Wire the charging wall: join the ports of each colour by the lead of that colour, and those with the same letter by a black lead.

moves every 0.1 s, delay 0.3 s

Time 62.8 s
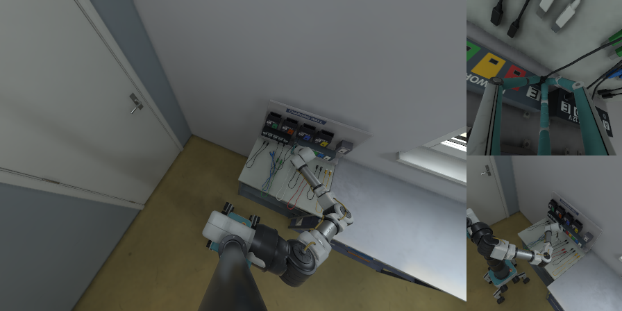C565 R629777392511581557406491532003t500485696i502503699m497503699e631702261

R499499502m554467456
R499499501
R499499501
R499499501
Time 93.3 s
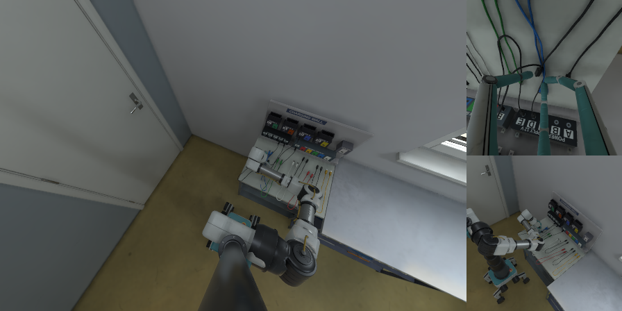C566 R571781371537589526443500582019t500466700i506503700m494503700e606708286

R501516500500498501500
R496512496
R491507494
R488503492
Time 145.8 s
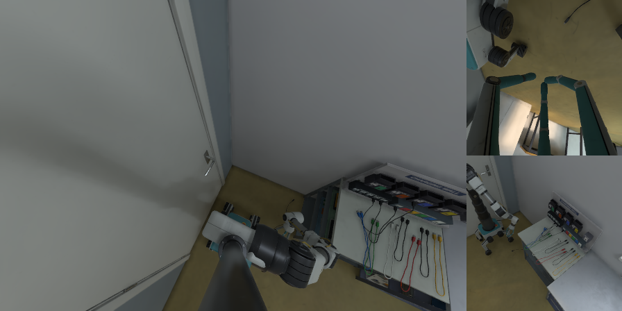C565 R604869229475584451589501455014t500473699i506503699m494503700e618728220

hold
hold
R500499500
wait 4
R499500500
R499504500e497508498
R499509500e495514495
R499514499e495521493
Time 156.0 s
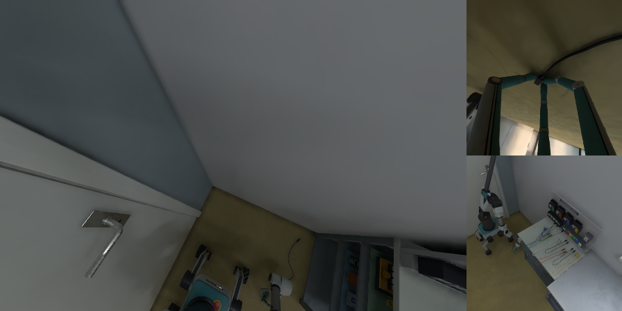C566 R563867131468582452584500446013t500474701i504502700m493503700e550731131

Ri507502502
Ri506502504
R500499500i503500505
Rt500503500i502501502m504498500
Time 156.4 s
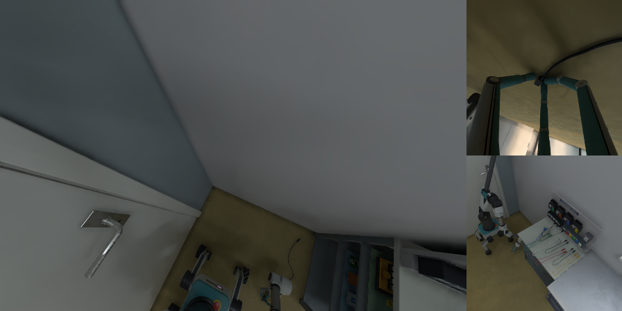C566 R563868131468582452584500446014t500473700i506504697m494503700e550731131

Rt500505500i498498501
Rt500505500i497498500m504498499
Rt500505500
Rt500501500i500499500m504499498
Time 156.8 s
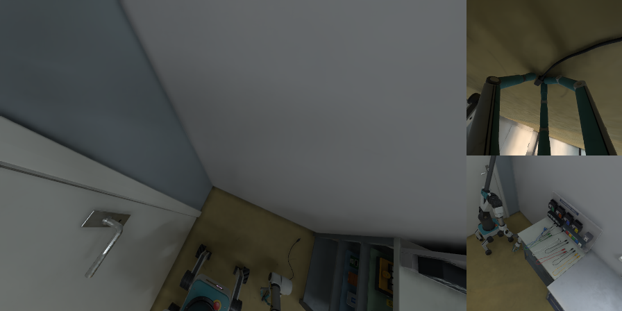C566 R564868132469582452584500446012t500475700i505503699m494503701e550731131

Rt500518494i479487489m526486487
Rt500536484i459476472m546475469
Rt500541480i452472464m552471461
Rt500532486i460477473m544475470
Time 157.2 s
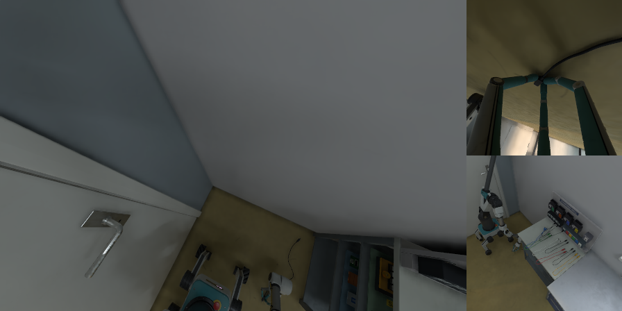C566 R564868132469582452584500446009t500479700i504503699m494502701e550731131

Rt500530488
Rm544475470
hold
R500497500
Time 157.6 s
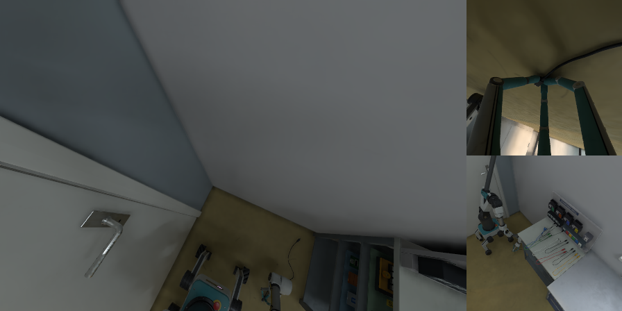C566 R563868132469582452584500446004t500483697i502503698m496502700e550731131

R500491500
R500484500
R500481500
R500482500
R500488499
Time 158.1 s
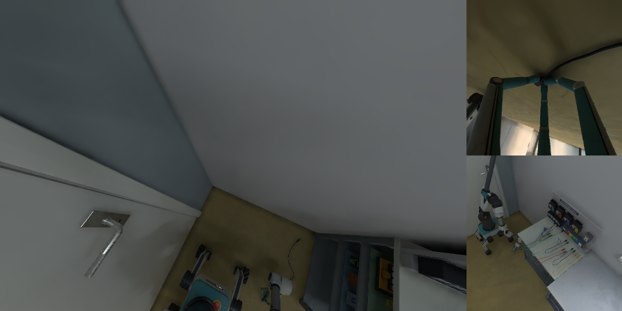C566 R563866132469582452584500446004t500483697i502503698m496502700e550730129

R500493499
hold
hold
hold
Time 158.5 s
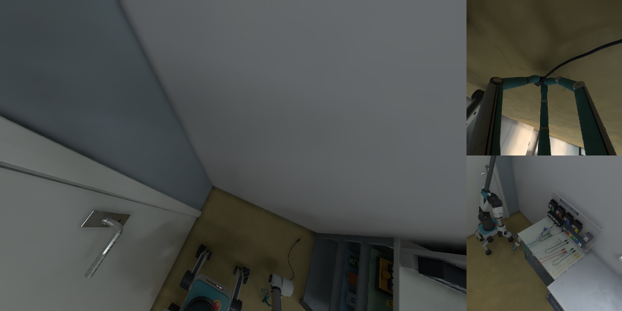C566 R563862132469582452584500446004t500483697i502503698m496502700e550729124

hold
hold
hold
R499500500
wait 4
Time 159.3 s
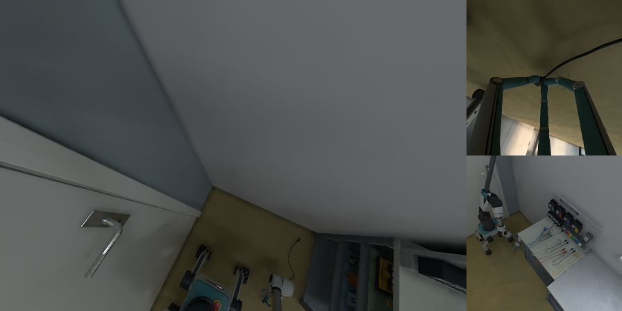C566 R563861132468582452584500446004t500483697i502503698m496502700e550729124

R501497501
R501494502501500499500e499497502
R501490503e497493503
R501485503e495490504
R501482502e494487505
R501478501e494484504
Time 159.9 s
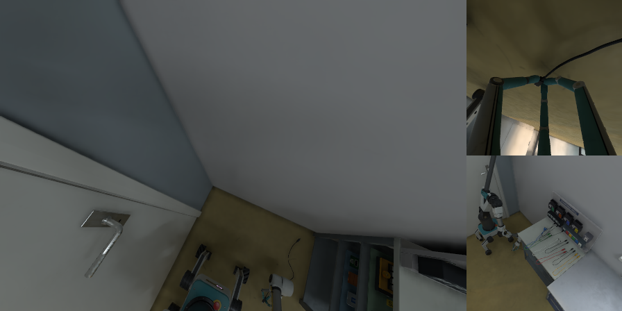C566 R564862133469582452584500446004t500483697i502503698m496502700e549729124

R500474501e494480502
R500470501e494478500
R500468501e494477498
R500470501500500500500e494478500
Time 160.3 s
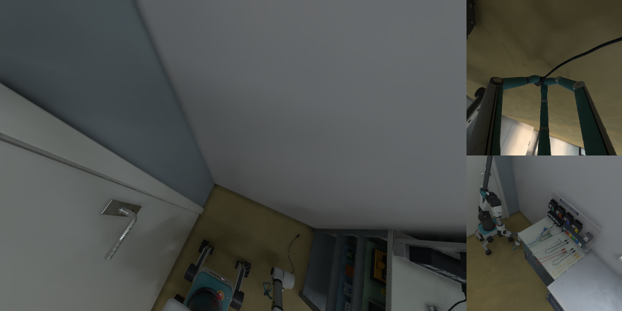C566 R568864142469583453584500446004t500483697i502503698m496502700e552733133

R500472500e495478501
R500475501e496478504
R500475500e496478504
R500474500e496478503
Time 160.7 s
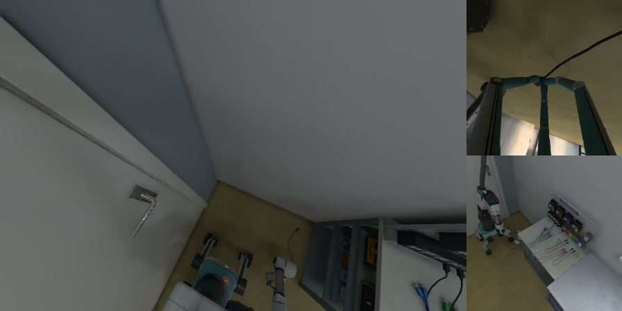C566 R575867158469583453584500446004t500483697i502503698m496502700e556737147

R500474499e496478503
R500475499e497477504
R499476500e497477505
R499476500e498477505
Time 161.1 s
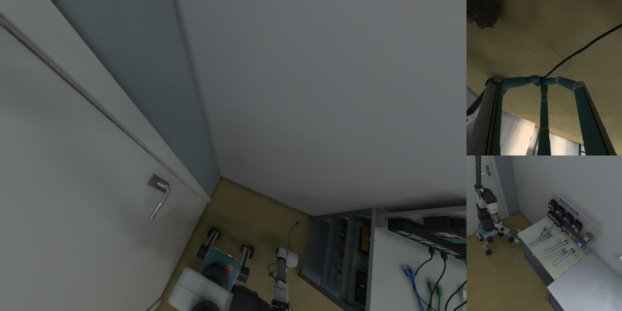C566 R581870171469583453584500446004t500483697i502503698m496502700e560741160

R499475500e497477504
R500475500e497477504
R500474499e497477503
R500476499e498476505
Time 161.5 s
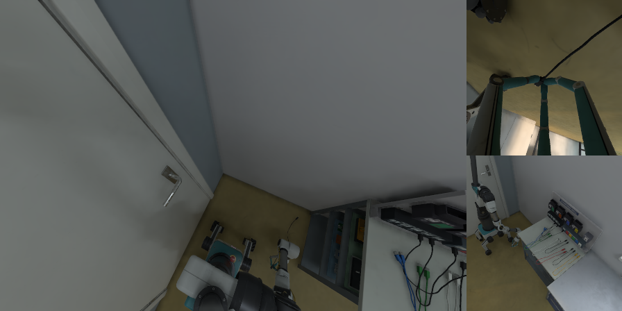C566 R586872182469583453584500446004t500483697i502503698m496502700e564744172

R499476499e498476505
R499475499e498476505
R499474500e498475504
R499474499e498475504
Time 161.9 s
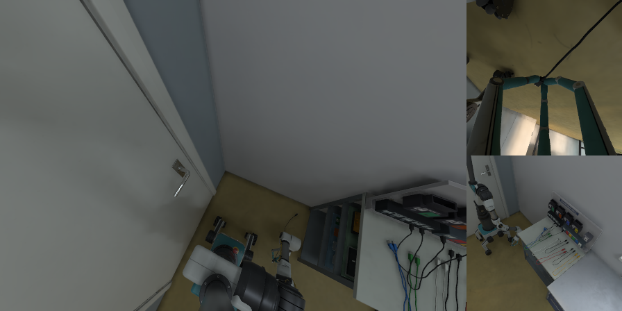C566 R591873192469583453584500446004t500483697i502503698m496502700e568746182

R499474499e498475504
R499474499e498475504
R499473499e499475504
R500473499e499474505
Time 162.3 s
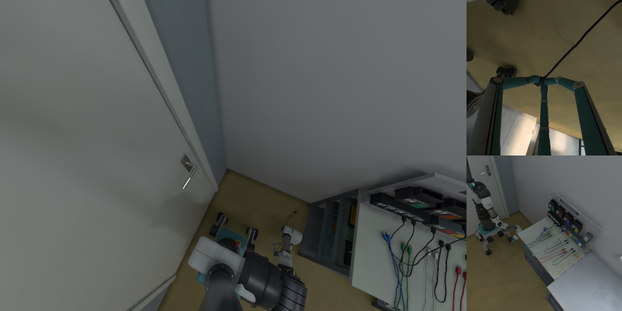C566 R596875203469583453584500446004t500483697i502503698m496502700e572746194

R499474499e499474506
R499474499e499474507
R498473499e499474505
R499473499e500473506
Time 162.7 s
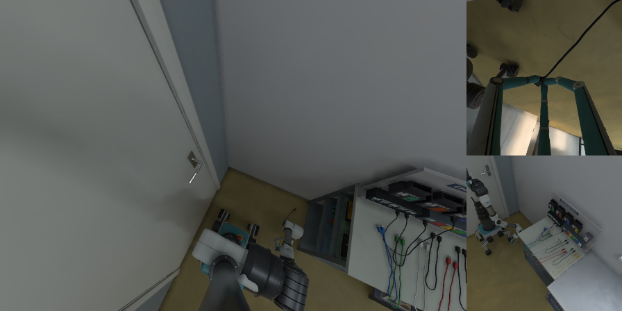C566 R600875211469583453584500446004t500483697i502503698m496502700e575747204

R499472498e500473505
R499472499e500472506
R499472499e500472507
R499471499e500472506
